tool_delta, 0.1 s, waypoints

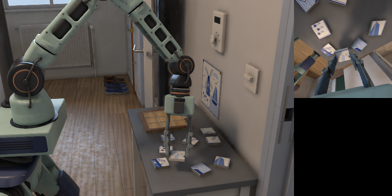R 92 556 898, -6 95 -30, 98 1 -17, 51. Base. Camera 631, -1 38 93, 100 2 0

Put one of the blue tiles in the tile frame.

R516498490506500518491 B500500500
